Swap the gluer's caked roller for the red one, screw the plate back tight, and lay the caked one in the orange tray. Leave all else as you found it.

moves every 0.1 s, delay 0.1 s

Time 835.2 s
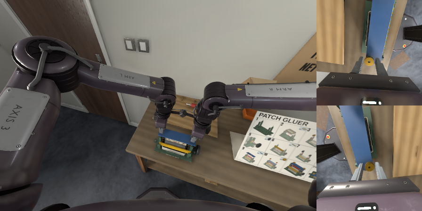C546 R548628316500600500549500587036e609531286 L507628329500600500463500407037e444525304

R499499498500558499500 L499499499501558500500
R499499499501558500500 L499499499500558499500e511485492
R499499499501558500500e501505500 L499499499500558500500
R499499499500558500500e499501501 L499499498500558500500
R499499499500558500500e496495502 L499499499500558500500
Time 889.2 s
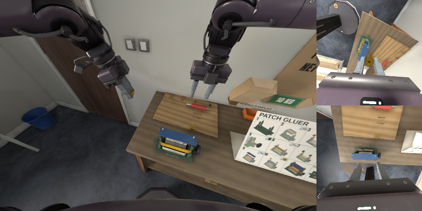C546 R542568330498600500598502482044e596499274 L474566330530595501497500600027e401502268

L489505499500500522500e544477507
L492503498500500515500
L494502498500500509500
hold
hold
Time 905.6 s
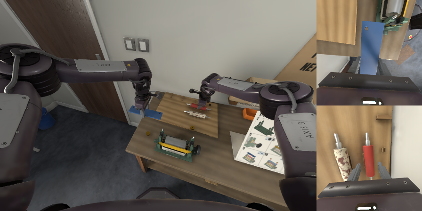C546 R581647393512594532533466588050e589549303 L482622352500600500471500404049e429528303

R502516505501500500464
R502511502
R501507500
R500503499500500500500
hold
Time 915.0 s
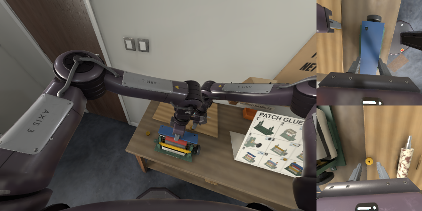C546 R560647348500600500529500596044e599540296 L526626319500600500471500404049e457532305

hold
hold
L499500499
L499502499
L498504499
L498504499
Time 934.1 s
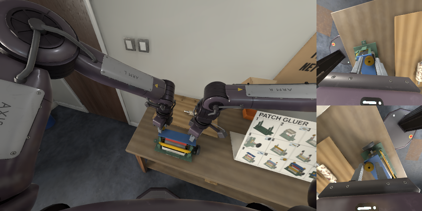C546 R548628316500600500440500420036e609532286 L507628329500600500548500588037e453513298

R499499499500442500500 L499499499500442500500
R499499498500442500500e496492501 L499499499500442499500
R499500498501442500500 L499500499500443500500
R499500499501442500500 L499500499500443500500
R500499499500442500500e494491501 L500499499500442500500
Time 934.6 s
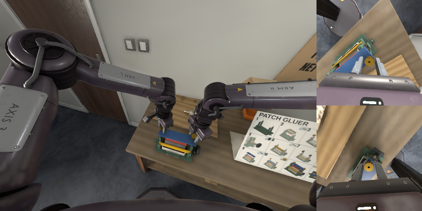C546 R548628316500600500545500411036e608528286 L507628329500600500443500582037e446522303

R500499499500442499500 L499499499500442500500
R498499499500442500500e498500502 L499500498500442500500
R499499499500442500500 L499500499501442500500
R500499499500442500500 L499499499501442500500e497511503
R499499499500442500500e498500501 L499499498500442499500e500503501
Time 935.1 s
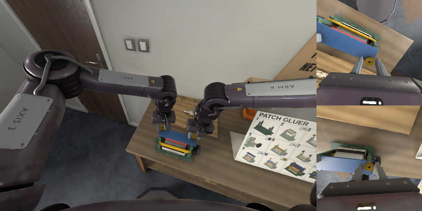C546 R548628316500600500600500501036e607526285 L507628329500600501401500485037e442532306

R499499499500442500500e501505501 L499499498500442499500e501499500
R499499499500442500500 L499499499500442500500e502503501
R499499499501442500500 L499499499500442500500e502503501
R499500499500442500500e500503501 L499500499500442500500e501502501
R499499499500442500500 L499500499500442499500e502500500
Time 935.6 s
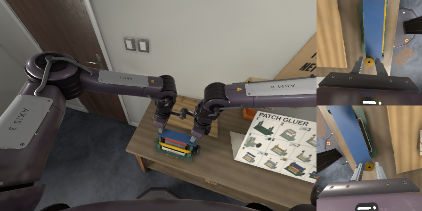C546 R548628316500600500543500590036e606524285 L507628329500600501470500405037e441533307

R499499499500442500500 L499500499500442499500e501500500
R499499499500442500464e500503502 L498499499500442500463e502499500
R499499499500442500500 L499499499500442500500e502500500
R500500499500446500500 L500499499500446499500e501500500
R499499499500466499500 L499499498500467499500
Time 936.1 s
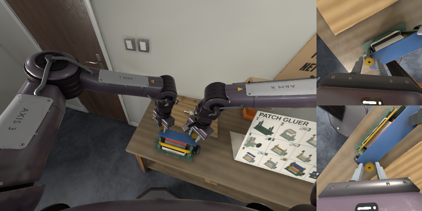C546 R548628316500600500439500579036e607525285 L507628329500600501572501430031e441532307

R499499499500492499500 L499499498500493500500
R499499498500523500500 L499499498500523500500
R499499498500547500500 L499499498500547500500e506488497
R499499498500557500500 L499499498500556500500
R499499498500558500500 L499499498500558500500
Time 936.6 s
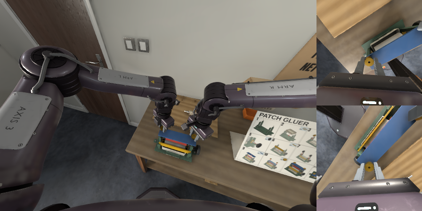C546 R548628316500600500463500593026e607526285 L507628329500600501549500413026e442530306

R499499498500558500500 L499499498500558501500
R499499498500558500500 L499499499500558501500
R499499498500558500500e500507502 L499499499500558500500
R499499498500558500500 L499499499500558500500
R499499498500558500500 L499499499501558500500e511485493
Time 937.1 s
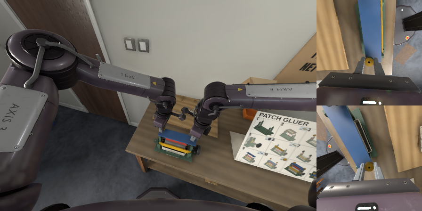C546 R548628316500600500567500574026e609531286 L507628328500600500443500418026e446522303

R499499498500558500500 L499499499501558500500
R499499498500558500500e500505502 L499499499501558500500e514485491
R499499498500558500500e499501501 L499499500500558500500
R499499498500558500500e497495501 L499499500500558500500
R499499498500558500500 L499499500501558500500e506497497
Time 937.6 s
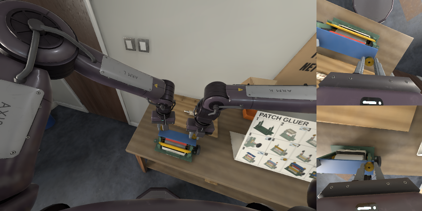C546 R548628316500600500596500473026e610534286 L507628329500600500401500514026e452513299

R499499498500558500500 L500499500501558500500e501502501
R499499498500558500500 L500499499500558500500e501502501
R499499498500558500500e497496502 L500499499500558500500e502501501
R499499498500558500500 L500499499501558500500e502501501
R499499498500558500500 L500499499501558500500e500503502
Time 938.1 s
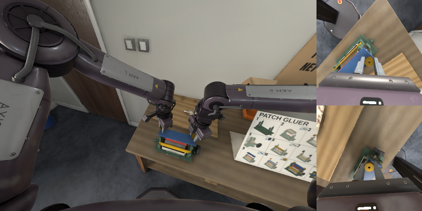C546 R548628316500600500518500402026e610533286 L507628329500600500469500595026e454511297

R499499498500558500500e500504501 L500499499500558500500e500504502
R499499498500558500500e497496501 L500499499500558500500e502501500
R499499498500558500500e497496501 L500499498500558500500e503500500
R499499498500558500500 L500499498500558500500e501502501
R499499498500554500510 L500499498500554500510
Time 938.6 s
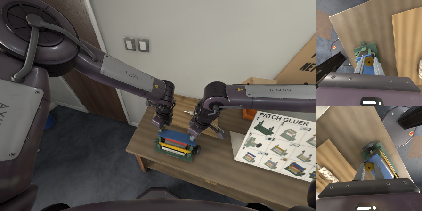C546 R548628316500600500420500440026e610533286 L507628329500600500572500570026e454511297

R499499498500534500500 L500499498500533500500
L500499498500511500500
R499499498500502500500
hold
hold
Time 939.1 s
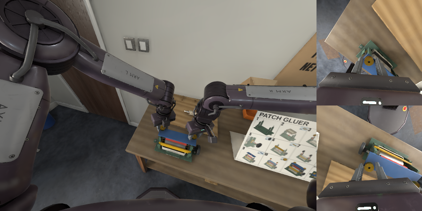C546 R548628316500600500402500478036e610535286 L507628329500600500594500535036e455510296

hold
hold
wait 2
L498500499
hold
hold
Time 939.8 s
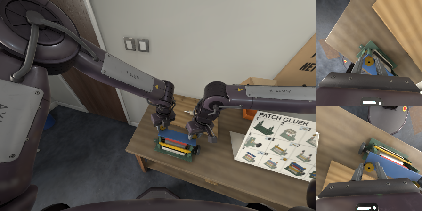C546 R548628316500600500403500478036e610535286 L507628329500600500593500536036e455510296

hold
R499499499500475500500e498495501 L499499499500476500500
R499499499500450500500 L499499499500451500500
R499499499500442500500 L499499499500442499500
R499500499500442500500e496493501 L499499499500442499500
R499499499501442500500 L499499499500442500500
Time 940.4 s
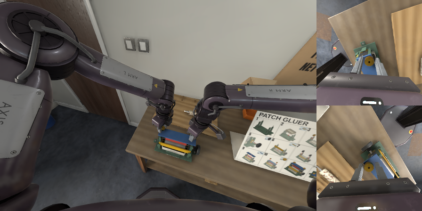C546 R548628316500600500432500427036e610533286 L507628329500600500558500582036e451514299

R499499499501442500500 L499499499500442500500
R500499499500442499500e495492502 L499499498500442500500
R499499499500442499500 L499499499500442500500
R498499499500442500500e496492501 L499500499500443500500
R499499499500442500500 L499500499500442500500
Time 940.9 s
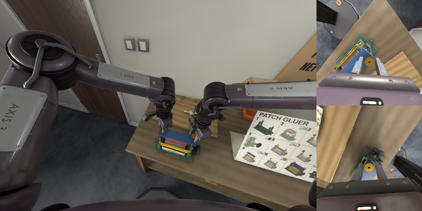C546 R548628316500600500536500407036e608529286 L507627329500600500452500588036e444524304

R500499499500442500500 L500499498500442500500
R499499499500442500500e495492501 L499499499501442500500
R499499499500442500500e497497502 L499499499501442500500e497513503
R499499499500442500500 L499500499500442500500e500504501
R499500499500442500500 L499499499500442499500e501503501
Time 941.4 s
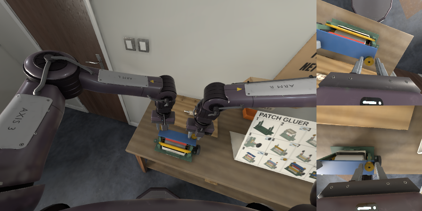C546 R548628316500600500600500491036e607525286 L507628329500600501400500496036e441532307

R499499499500442500500e500503502 L499499499500442500500e501500500
R499499499500442500500 L499500498500443500500e502499500
R500500499500442500500e500501501 L499500499500443500500e501501500
R499499499500442500500 L499499499500442499500e501500500
R499499498500442500500e501504501 L499499499500441499500e501501500
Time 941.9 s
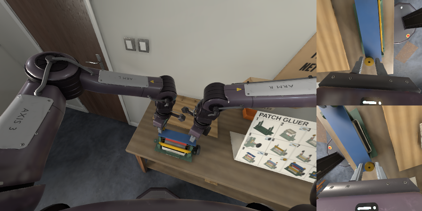C546 R548628316500600500552500585036e607525286 L507628329500600500459500409036e441533307

R499499499500442500500 L499499498500442500500e502499500
R500499499500442500464 L499499499500442500464e501504501
R499499499500442500500 L499499499500442500500e501501500
R499499499500446500500 L499499499500446499500
R499499499500467500500 L499499499500467499500e500504501
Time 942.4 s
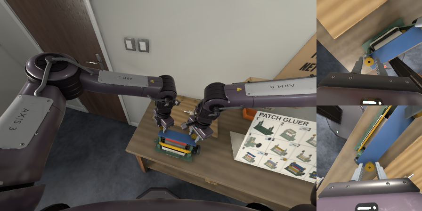C546 R548628316500600500447500585036e606524286 L507628329500600500564500423036e441532307

R499499498500493500500 L499499499500492500500
R499499498500523500500 L499499499500523500500
R499499498500546500500 L499500499500547500500
R499499498500556500500 L499500499500556500500e507485496
R499499498500559500500 L499500499500558500500e507488497
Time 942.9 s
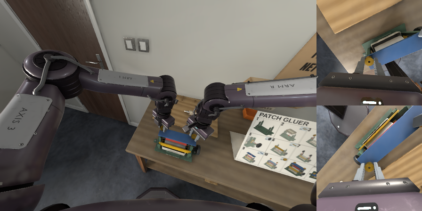C546 R548628316500600500452500588026e606525285 L507627329500600500558500419026e441531306

R499499498500559500500 L499500499500558500500
R499499498500559500500 L499500499500558501500
R499499498500559500500e500507502 L499500499501558501500
R499499498500559500500 L499500499501558500500
R499499498500559500500 L499500499500558500500e511484493
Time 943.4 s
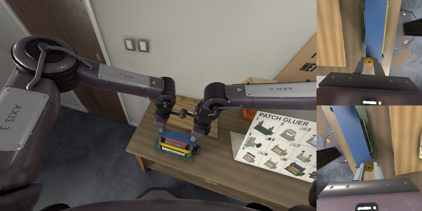C546 R548628316500600500557500582026e608529286 L507628329500600500453500412026e445524304

R499499498500559500500 L499500499500558500500
R499499498500559500500e502506501 L499500499501558500500
R499499498500559500500 L499500499501558500500
R499499498500559500500 L499500499501558500500e515485490
R499499498500559500500e501505501 L499500499501558500500e513488492
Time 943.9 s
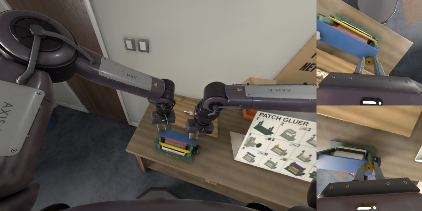C546 R548628316500600500599500484026e610533286 L507628329500600500400500503026e450515300

R499499498500559500500e498497501 L499500499501558500500e505497498
R499499498500559500500e498496500 L499500499500558500500e502502501
R499499498500558500500 L499500499500558500500e501502501
R499499498500558500500 L499500499501558500500e503501500
R499499498500558500500e499499501 L499500499501558500500e502501500
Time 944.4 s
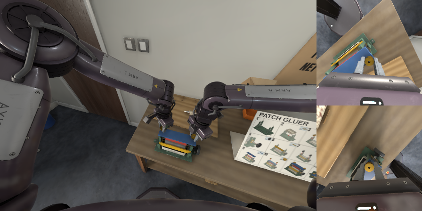C546 R548628316500600500529500404026e610533286 L507628329500600500459500591026e453511297

R499499498500558500500e498496501 L499500499501558500500e501503502
R499499498501558500500 L499500499501558500500e500504503
R499499498501558500500 L499500499501558500500e502502501
R499500498500558500500e499501501 L499500499501558500500e504500499
R499500498500555500510e497495501 L499500499501554500510
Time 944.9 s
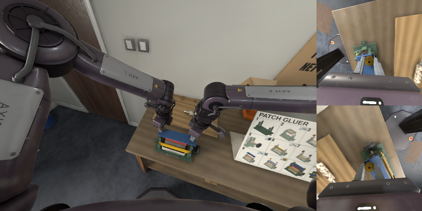C546 R548628316500600500427500431026e610534286 L507628329500600500563500577026e453511297

R499499498500534500500 L499500499501534500500
hold
hold
hold
hold
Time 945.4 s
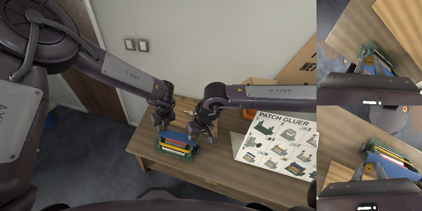C546 R548628316500600500403500477036e610533286 L507628329500600500594500535033e456509296

R499500500 L499499499500500500500
hold
hold
hold
R499499499500476500500 L499499499500475500500
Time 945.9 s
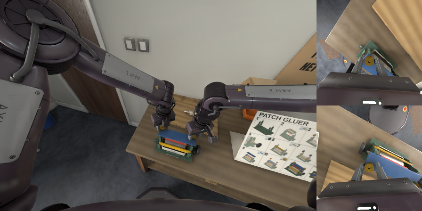C546 R548628316500600500403500477036e610533286 L507628329500600500594500535036e456509296

R499499499500451500500e497494501 L499499499500450500500
R499499499500443500500 L499500499500443499500
R499499499500442499500 L498500499500443499500
R499499498500442500500e496492501 L499499499500442500500
R499499499500442500500 L500499499500442500500
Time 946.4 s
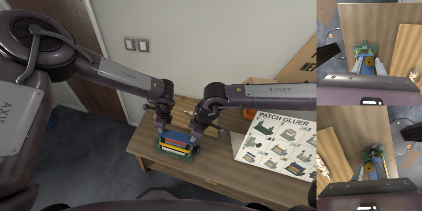C546 R548628316500600500460500409036e609531286 L507628329500600500528500596036e449516300

R499499499501442500500 L500499498500442500500
R499499499501442500500e496492500 L499500499500442500500
R499499499500442500500 L498500499500442500500
R499499499500442499500 L498499499500442500500
R499499499500442499500e499502502 L499499499500442500500e496515505
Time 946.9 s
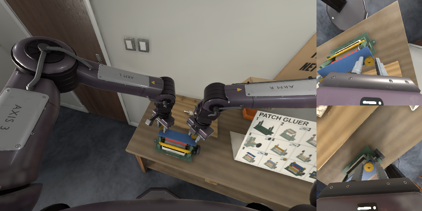C546 R548628316500600500564500423036e607526286 L507628329500600500426500567036e444525305

R499499499500442500500 L500500499501442500500
R500499499500442500500 L500500499501442500500
R500499499500442500500e499500501 L499499498500442500500e498509502
R499499499500442500500 L498499498500442499500e500503501
R499499499500442500500 L499499499500442500500e502499500
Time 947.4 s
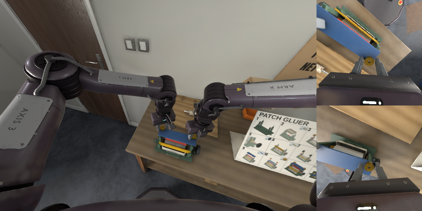C546 R548628316500600500597500523036e607526286 L507628329500600501407500463036e441532307

R499499499500442500500e499501502 L499500499500442500500e502503500
R499499499500442500500e502507502 L499500499500442500500e501501500
R499499499500442500500 L499499499500442499500e500500500
R499499499500442500500 L499499499500442499500e501500500
R499499498500442500500e500504502 L499499498500442500500e502501500
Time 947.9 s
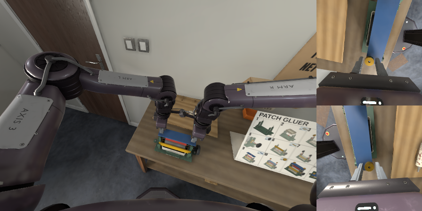C546 R548628316500600500522500598036e607526286 L507628329500600501492501400036e441533307

R499499498500442500464 L499499499500442500464e502503501
R500500499500442500500 L500500499500442499500e502500500
R499499500500446500500 L499500499500446499500e501500500
R499499499500466500500 L498499499500467500500
R499499499500492499500 L499499499500492500500
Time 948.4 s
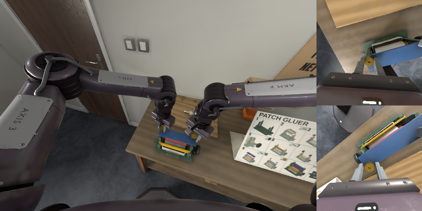C546 R548628316500600500427500569033e606524286 L507628329500600501581500442027e441533307

R499499498500522499500 L499499499500521500500
R499499498500545500500 L499499499500545500500
R499499498500553500500 L499499499500554500500
R499499498500555500500 L499499499500554500500
R499499498500556500500e502506501 L498499499500555500500
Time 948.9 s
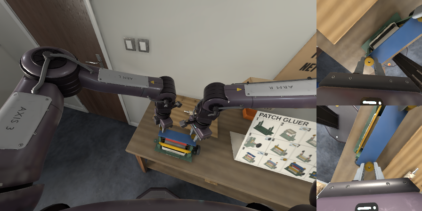C546 R548628316500600500480500598026e607527286 L507628329500600500532500405027e442530306

R499499498500556500500 L498499499500555501500
R499499498500555500500 L498499499500555501500e510484494
R499499498500555500500 L499499499500555500500
R499499498500556500500e501506501 L499499499500555500500
R499499498500556500500 L499499499501555500500
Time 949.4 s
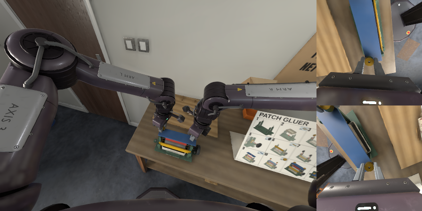C546 R548628316500600500576500565026e609531286 L507628329500600500434500425026e446522303

R499499498500555500500 L499499499501555500500e513485492
R499499498500555500500 L499499499501555500500
R499499498500555500500e499504502 L499499499501555500500
R499499498500555500500 L499499499501555500500e510492495
R499499498500554500500e498497501 L499499499501555500500e505498499
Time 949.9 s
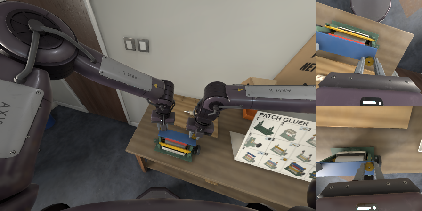C546 R548628316500600500594500466026e610534286 L507628329500600500402500521026e451514299

R499499498500555500500 L499499499500555501500e502502501
R499499498500555500500 L499499499500554501500e502502501
R499499498500555500500 L499499499501555500500e503500499
R499499498500555500500e497497502 L499499499501555500500e502500500
R499499498500555500500e496494502 L499499499501555500500e500503502
